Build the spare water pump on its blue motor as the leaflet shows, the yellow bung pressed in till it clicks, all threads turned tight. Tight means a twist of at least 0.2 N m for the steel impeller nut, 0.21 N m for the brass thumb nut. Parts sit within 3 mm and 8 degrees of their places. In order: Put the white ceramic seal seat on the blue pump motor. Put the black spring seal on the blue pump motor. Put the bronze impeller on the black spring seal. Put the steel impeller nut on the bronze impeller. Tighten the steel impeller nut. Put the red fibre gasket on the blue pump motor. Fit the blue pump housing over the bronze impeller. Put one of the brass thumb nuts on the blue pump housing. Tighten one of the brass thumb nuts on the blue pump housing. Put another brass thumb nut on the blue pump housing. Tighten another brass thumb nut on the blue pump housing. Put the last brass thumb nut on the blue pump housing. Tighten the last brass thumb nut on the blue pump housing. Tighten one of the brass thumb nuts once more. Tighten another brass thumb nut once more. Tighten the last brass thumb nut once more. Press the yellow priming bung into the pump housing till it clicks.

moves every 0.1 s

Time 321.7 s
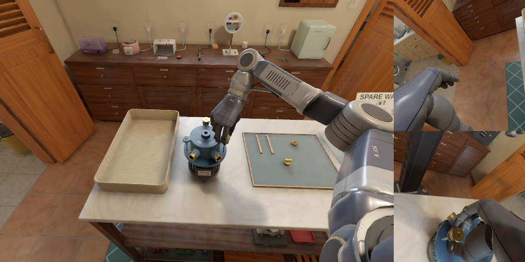C545 R521610356500600500437500422025t515526625i524566626m506565625r490540566l478539560e584569323 L373585296500600500554500416096t515512623i521394624m504394625r487393622l472396602e375572209 E488545

Ri500494500m500495500
Rt500502500i500499500m500499500
Rt500509499i499498499m500499499r500500499
R502502503t501514497i499497498m500497498r500500497l501501498
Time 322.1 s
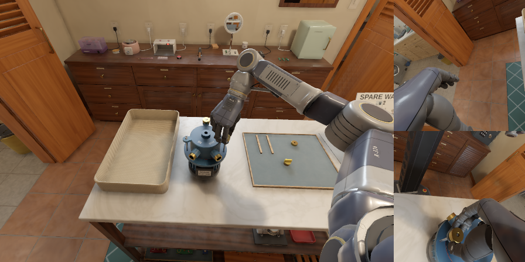C545 R521610356500600500437500422023t515526625i524563626m506563626r490540566l478539560e584569324 L373585296500600500554500416096t515512623i521394624m504394625r487393622l472396602e375572209 E488545

R501502502500500500500t501516496i499494498m500494498l501501497
Rt501514496m500494497r500500497
R501501502500510500500t501514496i499492498m500493497r500500497l501500498e510493495
R501502502500530500500r500500497l501500498
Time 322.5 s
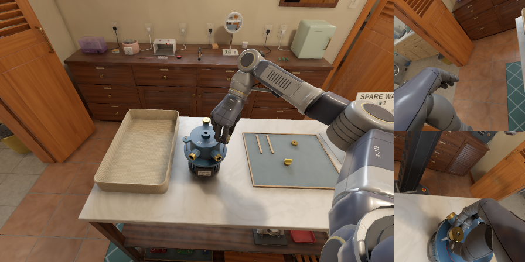C545 R521610355500600500432500426020t515528625i524563626m507563625r490540562l479540556e586568322 L373584296500600500554500416096t515512623i521394624m504394625r487393622l472396602e375571209 E488545

R501502501500546500500r500500497l500500498
R501501502500551500500e540496468
R501502502500552501500t503515496r500501497l500500498
R501502502501552500500e532481468
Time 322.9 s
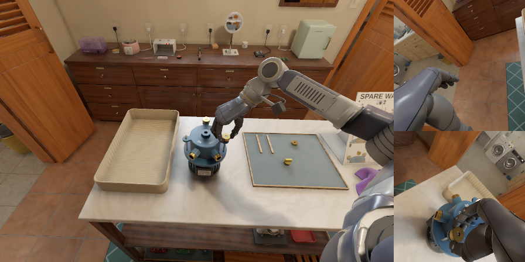C545 R521610356501600500400501491020t514528624i524562626m507563625r490540559l479540554e601569310 L373584296500600500554500416096t515512623i521394624m504394625r487393622l472396602e375571209 E488545

R501501502501549500500r500501498l500501498e524470473
R501502502500544501500e514457480
R501502502500540501500r500501499l500501499
R501502502500537500500
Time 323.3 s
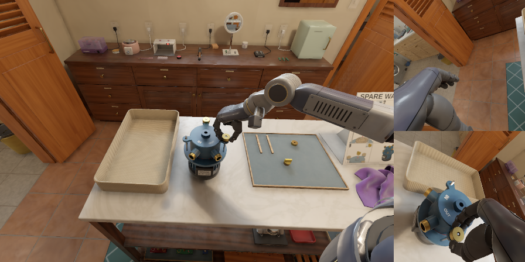C545 R521610356501600500417501556020t515528624i524562626m507563625r490542557l478541552e608555301 L373584297500600500554500416096t515512623i521394624m504394625r487393622l472396602e375571210 E488545

R501502502500536500500e496474500
R501502501500535500500r499501499l500501499e494499508
R501502502500538500500e488506517
R502502502500542499500
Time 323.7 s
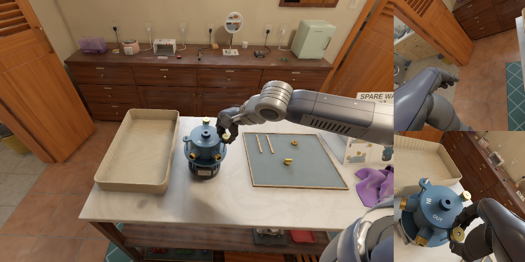C545 R521610356500600499458501591020t514528624i524562626m507564625r490543556l478542551e606553303 L373584297500600500554500416096t515512623i521394624m504394625r487393622l472396602e375571209 E488545

R501502502500546499500
R501502502500550499500t504514496m499492497
R501502502500552499500e451487539
R501502502500552499500
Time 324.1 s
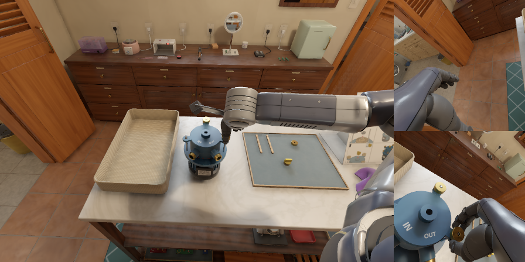C545 R521610356499600500529501596020t515528624i524563626m506564625r490543556l478542551e592550317 L373584297500600500554501416096t515512623i521394624m504394625r487393622l472396602e375571209 E488545

R501502501500543498500t502508499i499496499m500496499e453489527
R501502501500522498500t500501500i500499500m501500500
R501501501499506499500t499499500i500501500m500502500
R502502501499501500500t500498500i500503500m500503500
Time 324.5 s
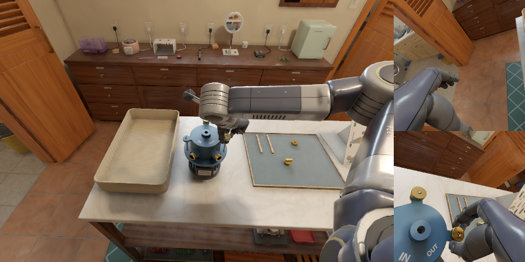C545 R521610356500600500564500577023t515527625i524564626m507565626r490543556l478542551e582548323 L373584296500600500554500416096t515512623i521394624m504394625r487393622l472396602e375571209 E488545

Rt500497500i500504500m500503500
R501502502t500496500i500506500m500504500r500499502l500499501
Rt500497500r500500504l501498503
Rt500499500r500499503l501498506
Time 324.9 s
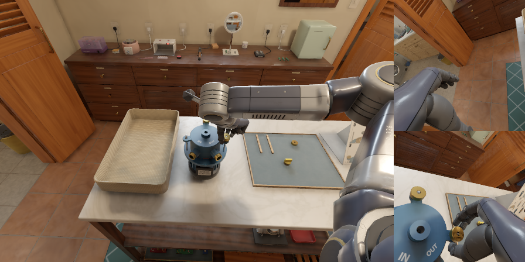C545 R521610356500600500564500577032t514523625i524570626m507569626r490542558l478541552e581548323 L373584297500600500554501416096t515512623i521394624m504394625r487393622l472396602e375571210 E488545

Rr500498506
Ri500499500r500499505l500500502
Rr500501503l500500502
Rr500500502
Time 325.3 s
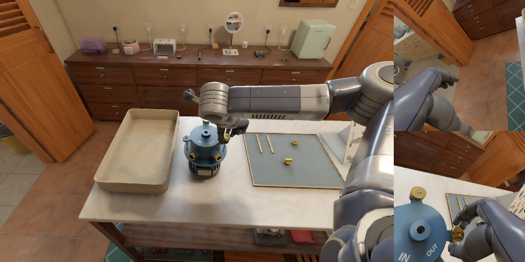C545 R521610356500600500564500577032t514523625i524570626m507570626r490541564l478540558e581548323 L373584297500600500554500416096t515512623i521394624m504394625r487393622l472396602e375571210 E488545

hold
Rl501500501
Rr500500501l501500501
R501502502500490500500
R501502502500470500500e520491487
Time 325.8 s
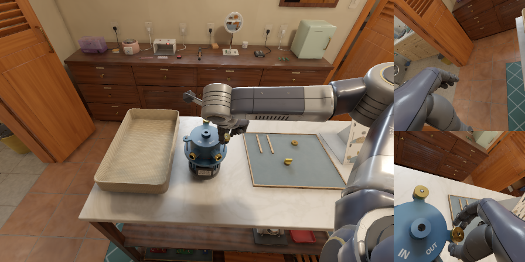C545 R521610356500600500554500584032t514523625i524570626m507570626r490541566l479539559e583549322 L373584296500600500554500416096t515512623i521394624m504394625r487393622l472396602e375571209 E488545

R501502501499454500500
R502502500499449500500e541514472
R502502501500449501500
R501502502500450501500e532510469
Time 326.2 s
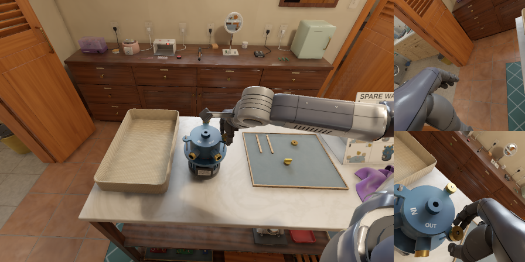C545 R521610356501600500482500598032t514523625i523570626m507570626r490541566l479539559e601554310 L373584297500600500554501416096t515512623i521394624m504394625r487393622l472396602e375571210 E488545

R499501501499453501500e519485474
R496501500499458501500i501499499e510478482
R494501499500461502500e506495490
R493502497499462502500
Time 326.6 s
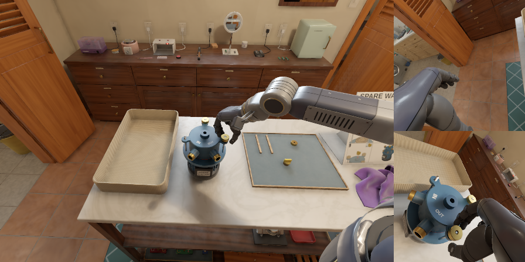C545 R520610355501600500428501569032t514523625i523569625m507570626r490541566l479539559e607552300 L372585296500600500554500416096t515512623i521394624m504394625r487393622l472396602e374572209 E488545

R498501500500462501500
R501501502499461501500
R503502503499458500500
R503503504500453500500e480514524
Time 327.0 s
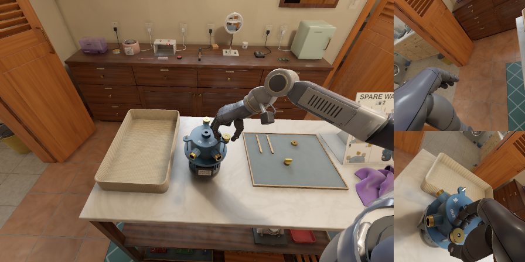C545 R521610356501600500401501515032t514523625i524570625m507570625r490541566l479539559e606567305 L373584297500600501554501416096t515512623i521394624m504394625r487393622l472396602e375571210 E488545

R502503504500449500500e473506529
R500502503500448500500e467500532
R500502501500448500500
R500501501500448499500e459491531
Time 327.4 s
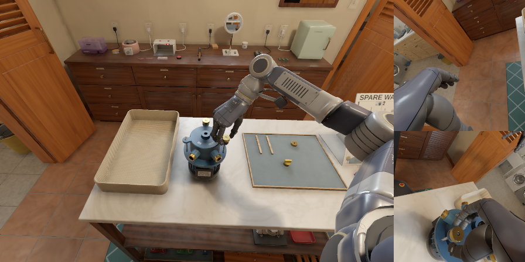C545 R521611355499600500419499441032t514523625i524570625m507570625r490541566l479539559e593571317 L373585296500600500554500416096t515512623i521394624m504394625r487393622l472396602e375572209 E488545

R501501501500461499500
R501501502500482499500
hold
Rt501502500m500499500
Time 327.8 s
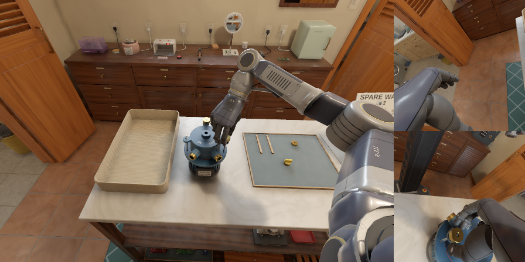C545 R521610355500600500437500422032t515523625i524570625m507570625r490541566l479539559e584569323 L373585296500600500554501416096t515512623i521394624m504394625r487393622l472396602e375572209 E488545

Rt501506500i500496501m500495500
Rt500506500
Rt500506500i500495500m500494500
Rt500500499i500493500m500494500
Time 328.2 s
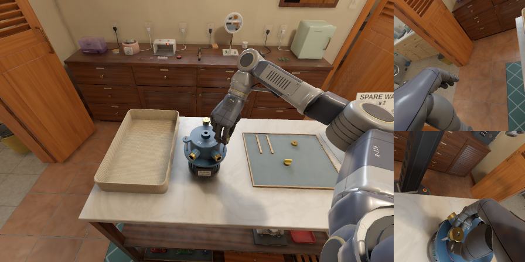C545 R521610356500600500437500422023t515527625i524565626m507565626r490541566l479539559e584569323 L373585296500600500554500416096t515512623i521394624m504394625r487393622l472396602e375572209 E488545

Ri500493499m500499499
Ri500496499m500500499
Rt500509499i499498499m500497499
Rt500514497i499497498m499494498r500500497l500500498
Rt500511498i499497499m499495499
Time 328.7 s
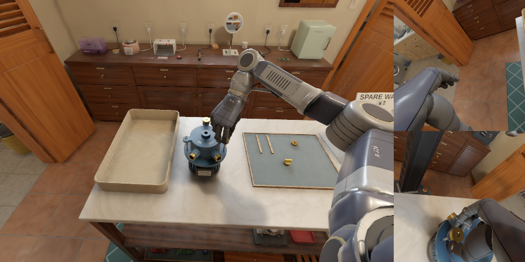C545 R521610356500600500437500423021t516527625i524562625m506563625r490541565l479539559e584569323 L373585296500600500554500416096t515512623i521394624m504394625r487393622l472396602e375572209 E488545

Rt500511498i499496499m500495498r500500497l501500497
R500502502500514500500i499495499m500494498r500500497e513495493
R500502502500535500500l501501498
R501502502500548500500r500500497l500500498e539499472
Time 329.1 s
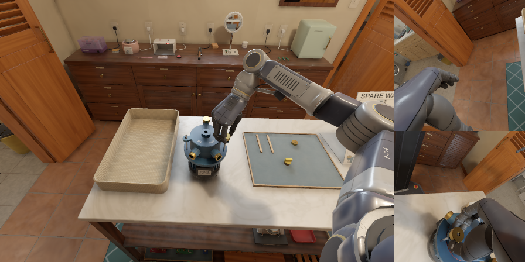C545 R521609355501600500420501440020t515528625i524562625m506563625r490540561l479540555e590568319 L373584296500600500554500416096t515512623i521394624m504394625r487393622l472396602e375571209 E488545

R501502503500551500500t501512497l500500498
R501502503500552501500t501511497r500501497l500500498e535491467
R501502503501552501500t501512497i499494498m500493497l500501498
R501502502501548501500t501513496m500492497r500501498l500501498e522468474
